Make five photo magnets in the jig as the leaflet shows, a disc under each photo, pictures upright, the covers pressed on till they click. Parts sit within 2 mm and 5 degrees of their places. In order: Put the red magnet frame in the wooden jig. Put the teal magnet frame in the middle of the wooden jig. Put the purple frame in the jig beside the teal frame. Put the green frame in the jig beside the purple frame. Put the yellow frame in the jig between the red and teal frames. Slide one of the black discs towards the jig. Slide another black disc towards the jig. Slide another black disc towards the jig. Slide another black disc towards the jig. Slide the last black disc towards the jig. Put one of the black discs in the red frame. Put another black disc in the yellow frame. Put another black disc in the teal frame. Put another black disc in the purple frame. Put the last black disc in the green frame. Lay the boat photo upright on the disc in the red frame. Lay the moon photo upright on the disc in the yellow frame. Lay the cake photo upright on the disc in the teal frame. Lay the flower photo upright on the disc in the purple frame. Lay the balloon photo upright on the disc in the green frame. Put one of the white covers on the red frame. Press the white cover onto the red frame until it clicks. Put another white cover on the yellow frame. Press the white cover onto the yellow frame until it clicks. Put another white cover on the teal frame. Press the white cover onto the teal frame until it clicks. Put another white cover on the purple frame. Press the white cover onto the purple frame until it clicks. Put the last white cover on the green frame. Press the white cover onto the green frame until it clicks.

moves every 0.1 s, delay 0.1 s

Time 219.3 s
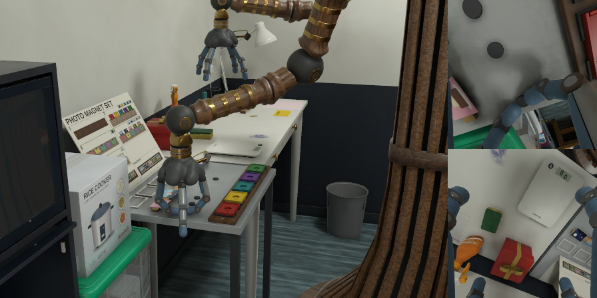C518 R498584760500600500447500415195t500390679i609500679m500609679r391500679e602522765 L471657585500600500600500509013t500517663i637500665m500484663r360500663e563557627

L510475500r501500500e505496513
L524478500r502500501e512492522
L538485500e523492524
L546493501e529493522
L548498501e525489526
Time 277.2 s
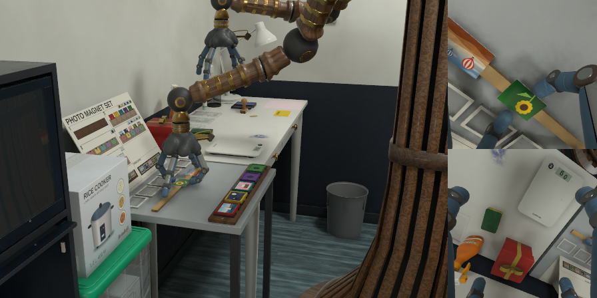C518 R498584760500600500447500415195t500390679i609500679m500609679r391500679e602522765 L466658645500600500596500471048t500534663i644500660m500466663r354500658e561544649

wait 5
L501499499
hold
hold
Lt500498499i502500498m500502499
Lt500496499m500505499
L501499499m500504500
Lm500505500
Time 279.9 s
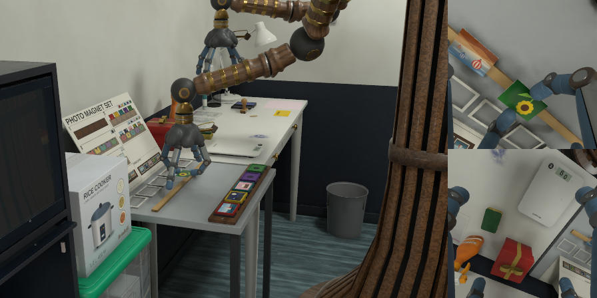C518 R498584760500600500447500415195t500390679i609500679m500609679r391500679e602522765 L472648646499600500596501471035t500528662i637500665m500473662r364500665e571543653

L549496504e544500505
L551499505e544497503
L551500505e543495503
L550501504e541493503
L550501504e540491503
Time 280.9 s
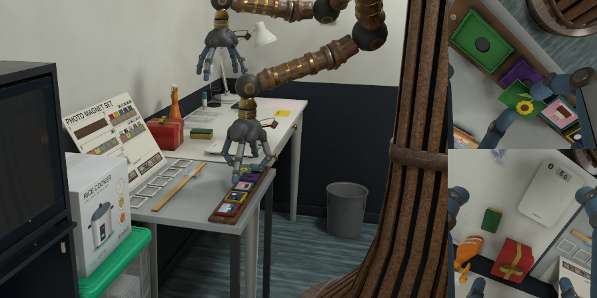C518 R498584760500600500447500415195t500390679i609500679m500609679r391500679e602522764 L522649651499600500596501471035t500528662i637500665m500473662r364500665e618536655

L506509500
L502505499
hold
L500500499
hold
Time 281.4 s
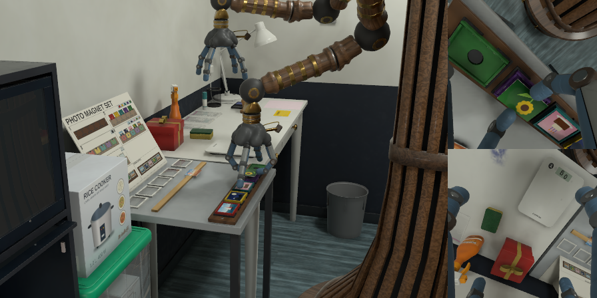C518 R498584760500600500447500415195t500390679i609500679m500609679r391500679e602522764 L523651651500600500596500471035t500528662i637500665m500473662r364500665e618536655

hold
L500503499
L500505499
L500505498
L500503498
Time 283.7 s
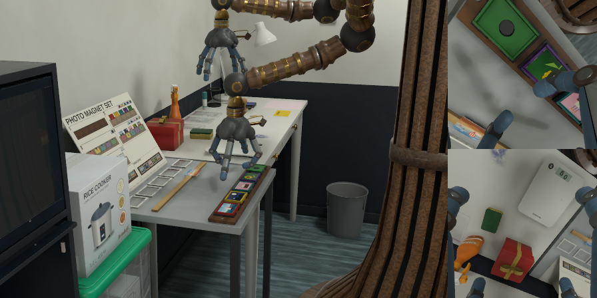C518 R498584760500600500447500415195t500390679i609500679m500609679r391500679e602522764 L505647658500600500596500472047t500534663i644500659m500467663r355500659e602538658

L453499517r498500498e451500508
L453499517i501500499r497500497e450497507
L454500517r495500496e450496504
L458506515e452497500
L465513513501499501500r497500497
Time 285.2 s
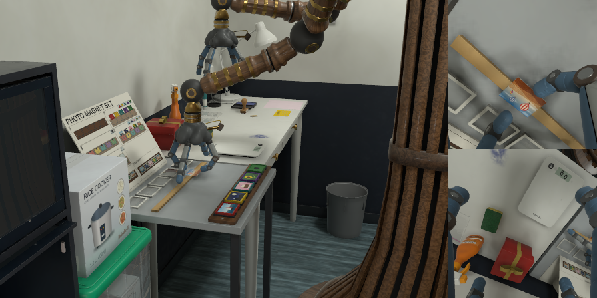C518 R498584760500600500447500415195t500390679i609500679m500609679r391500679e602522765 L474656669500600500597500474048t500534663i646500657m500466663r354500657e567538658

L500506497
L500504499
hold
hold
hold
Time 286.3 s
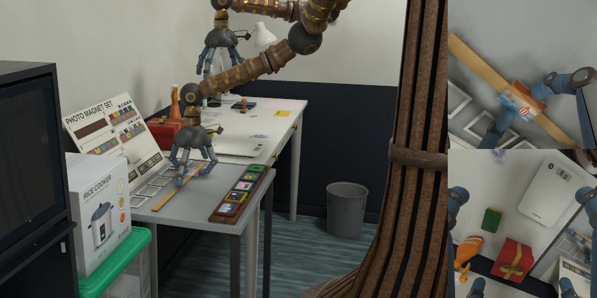C518 R498584760500600500447500415195t500390679i609500679m500609679r391500679e602522765 L474658669500600500597500474038t500529664i646500657m500472664r354500657e566539657

Li496500503m500501498r504500503
Li494500505r506500505
Li494500505m500502498r506500505
Li496500504m500502499r505500504
Li496500503
hold
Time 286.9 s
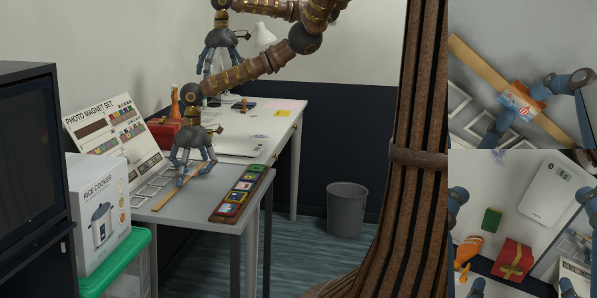C518 R498584760500600500447500415195t500390679i609500679m500609679r391500679e602522765 L474658669500600500597500474036t500527663i640500663m500472662r359500662e566539657

L501496499
L501490499500501500500r503500503
L506482500
L515475500e519493511
L530477501r500501500e531494511
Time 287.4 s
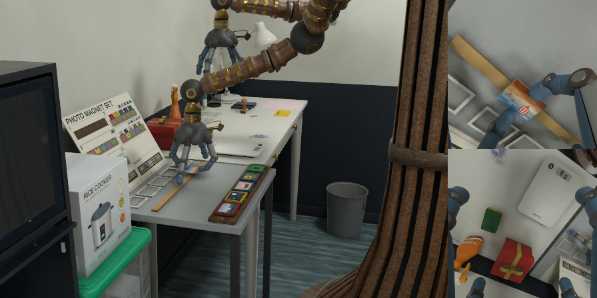C518 R498584760500600500447500415195t500390679i609500679m500609679r391500679e602522765 L475652669500600500596500473035t500527663i637500665m500472662r362500664e573538660

L545486502r499500499e542498506
L554495502e548500501
L556499502e548498499
L556501502500501499500r501500501e546496498
L557501502r502500501
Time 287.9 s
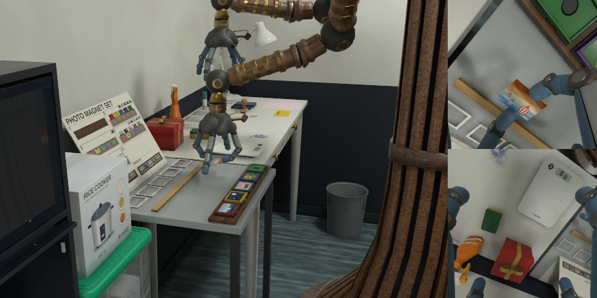C518 R498584760500600500447500415195t500390679i609500679m500609679r391500679e602522765 L501647671499600501596501473035t500527663i637500665m500472662r362500664e601536660

L556501503r501500501
L553502503
L544505502r501500500
L528509500499501499500r499500499
L514510499r499500499
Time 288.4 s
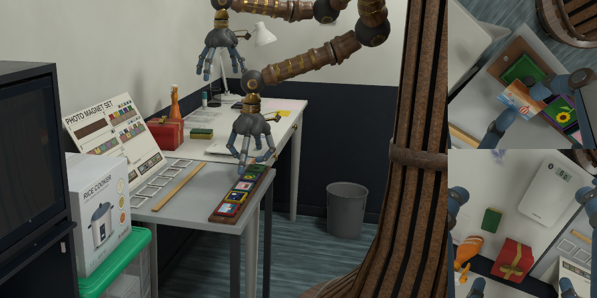C518 R498584760500600500447500415195t500390679i609500679m500609679r391500679e602522764 L528649673499600501596501472035t500527663i637500665m500472662r364500666e621533657

L505507499r500501500
L501504499r501500501
hold
hold
hold
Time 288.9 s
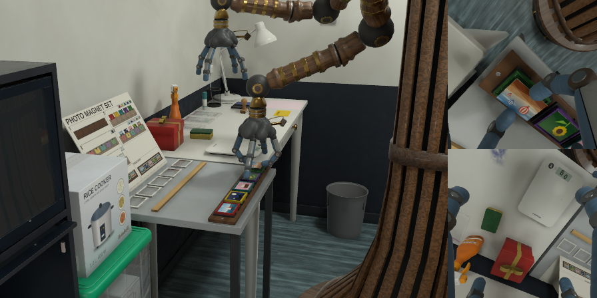C518 R498584760500600500447500415195t500390679i609500679m500609679r391500679e602522765 L529652673500600500596500471035t500527663i637500665m500472662r363500665e621533656

L500501499r500500499
L500504499500499500500r499500499
L500504498r500500499
L500502498
Lr501500501
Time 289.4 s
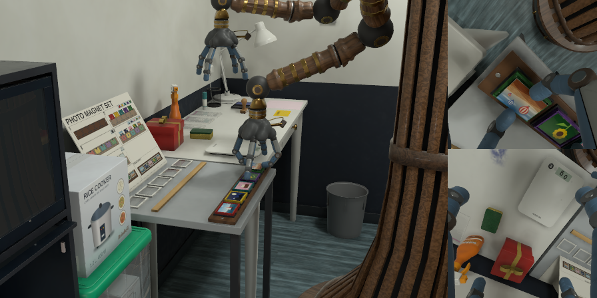C518 R498584760500600500447500415195t500390679i609500679m500609679r391500679e602522764 L529653673500600500596500472035t500527663i637500665m500472662r363500665e620534656

L501500499
hold
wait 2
L500500499m500501500
Lt500501500m500499500
L500499498t500502500m500498500
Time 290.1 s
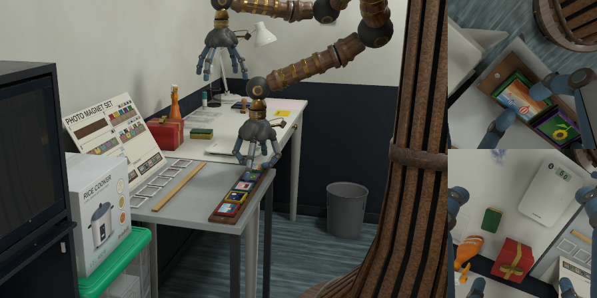C518 R498584760500600500447500415195t500390679i609500679m500609679r391500679e602522764 L530654673500600500596500472035t500527663i637500665m500472662r364500666e620534656

L499492498t500503500m500497500
L496485498t500505500i502500498m500495500r497500498
L483484494t500507503i506500496m500494503r494500495
L468488488i507500495m500495504r493500494
L457493485i506500496r494500495
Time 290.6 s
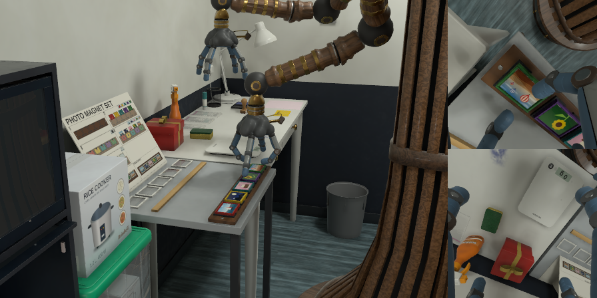C518 R498584760500600500447500415195t500390679i609500679m500609679r391500679e602522764 L524648671500600500596500472048t500534664i641500661m500466664r360500663e616534658

L453498484m500498501r496500496
L452500483i502500498r497500498e455510502
L452499483e454509501
L452498484e454508499
L453499483e454507497
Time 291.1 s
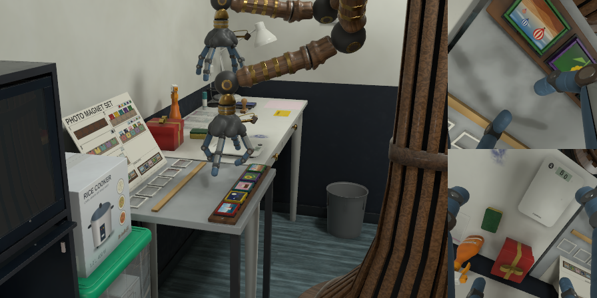C518 R498584760500600500447500415195t500390679i609500679m500609679r391500679e602522765 L498647663501600500596499472052t500536666i645500658m500464666r354500657e593539658

L453499483e453505496
L452500483e452503495
L452499484e451501495
L452499484e450499494
L452499484e450496492
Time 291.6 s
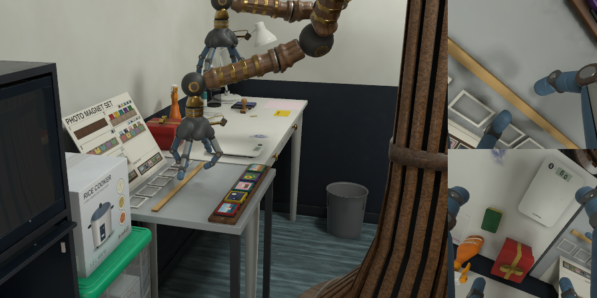C518 R498584760500600500447500415195t500390679i609500679m500609679r391500679e602522765 L472647654501600499596499472052t500536666i646500658m500464666r354500658e567541655

L453500484e449494490
L457504485e451493487
L463510487e455494485
L477514493
L491514498
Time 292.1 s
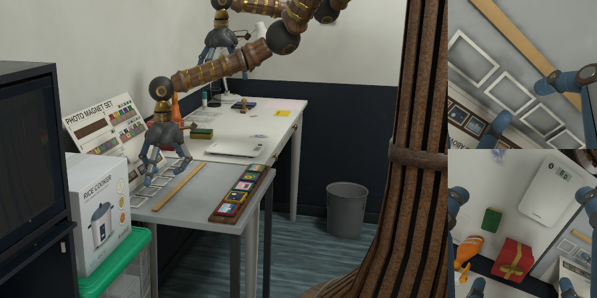C518 R498584760500600500447500415195t500390679i609500679m500609679r391500679e602522765 L449651646501600500596499472052t500536666i646500658m500464666r354500658e543538648

L496508501
L495502502
L494499503
L494499502
L497499500
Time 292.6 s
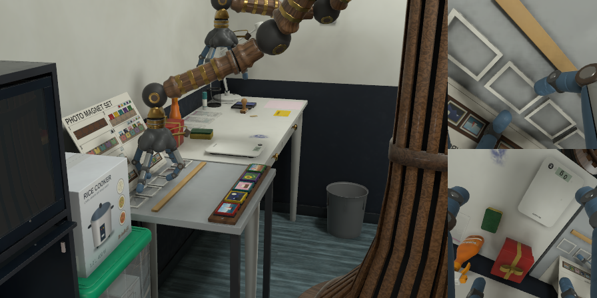C518 R498584760500600500447500415195t500390679i609500679m500609679r391500679e602522765 L445654647500600500596500472052t500536666i646500658m500464666r354500658e539537646

hold
L502499499
hold
hold
hold
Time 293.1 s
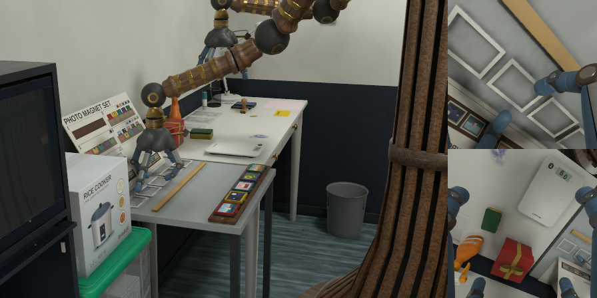C518 R498584760500600500447500415195t500390679i609500679m500609679r391500679e602522765 L445654647500600500596500472052t500536666i646500658m500464666r354500658e539537646

L501490497500501499500
L501482492
L500483476499500498500
L500490459499500497500e489500492
L500505457499500496500e482502485
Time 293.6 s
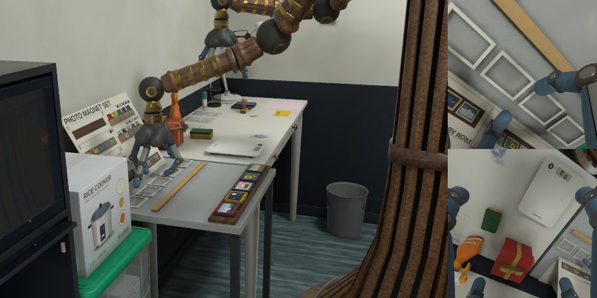C518 R498584760500600500447500415195t500390679i609500679m500609679r391500679e602522765 L445648638503600499596497471052t500536666i646500658m500464666r354500658e540537646

L500520465499500496500e478503479
L500523479
L500517493
L503508499500500500500
L507502498
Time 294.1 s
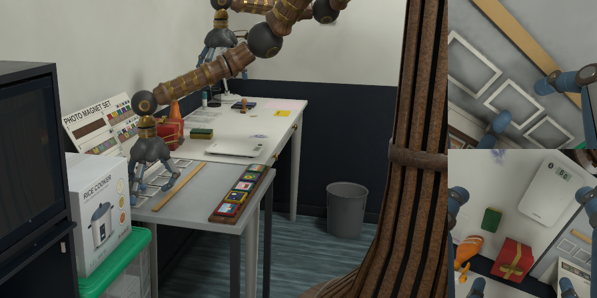C518 R498584759500600500447500415195t500390679i609500679m500609679r391500679e602522765 L445657628507600498595493471051t500536666i646500658m500465665r354500658e534539639

L508500497m500499502
L508500497
L505499498
L502498499m500499502
L497496501501500503500
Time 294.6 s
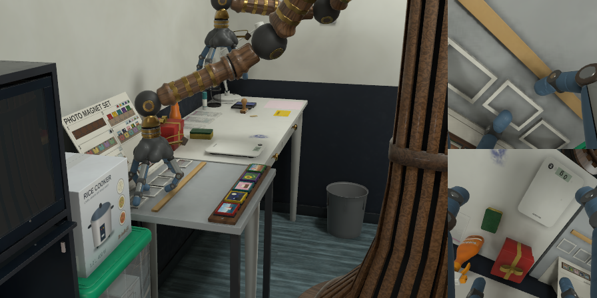C518 R498584760500600500447500415195t500390679i609500679m500609679r391500679e602522765 L447656627506600498596493471052t500536666i646500658m500464666r354500658e536540640

L492494502502500506500m500498501
L492495502501500505500m500499500
L493498502m500500499
L496500501
hold
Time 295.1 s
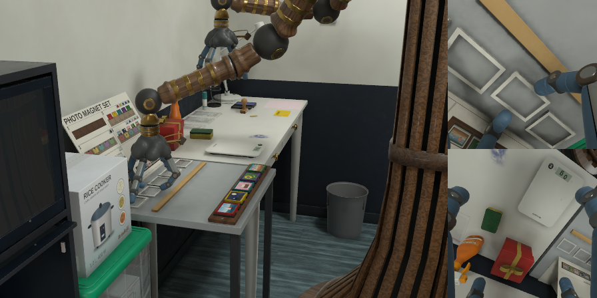C518 R498584760500600500447500415195t500390679i609500679m500609679r391500679e602522765 L443655629500600500596500471053t500536666i646500658m500463666r354500658e537540641

L500499499
hold
hold
L500499499
L498501499501501500500
L498503499
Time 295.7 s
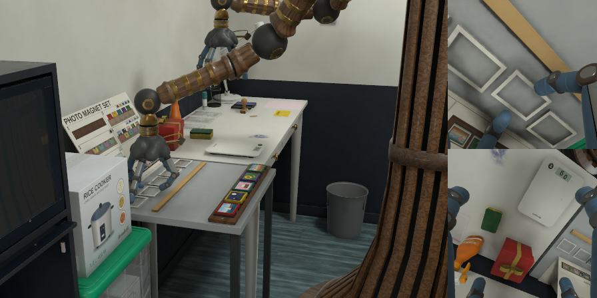C518 R498584760500600500447500415195t500390679i609500679m500609679r391500679e602522765 L442656629500600500596500470052t500536666i646500658m500464666r354500658e536540640

L500505499
L501505499
L501503499
hold
Lt500500501
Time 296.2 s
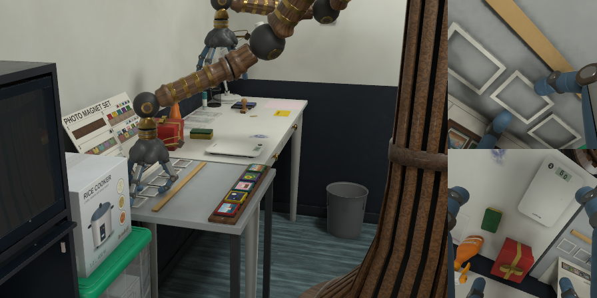C518 R498584760500600500447500415195t500390679i609500679m500609679r391500679e602522765 L442658629500600500595500470052t500536666i646500658m500464666r354500658e535541639

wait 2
Lm500505497
L501498500
Lm500505497
Lt500499499m500501500r501500501
Lt500498498i496500504r503500503
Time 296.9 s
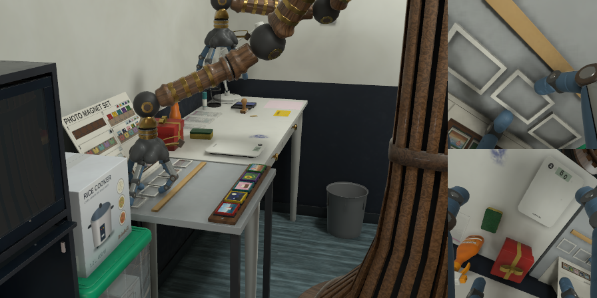C518 R498584760500600500447500415195t500390679i609500679m500609679r391500679e602522765 L442657629500600500595500470050t500536667i646500658m500467664r354500658e535540639

Lt500497498i494500505r504500504
Lt500499499m500501499r504500503
Lr503500503
Li496500503
L501498499i496500503r499500499
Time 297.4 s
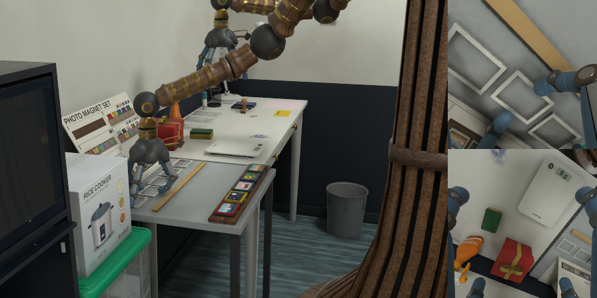C518 R498584760500600500447500415195t500390679i609500679m500609679r391500679e602522765 L442657629500600500595500470049t500535665i639500663m500466664r360500663e535540639

hold
L501497499
L501492499i499500501r502500501
L502486499e501496507
L507478495r503500502e509497511
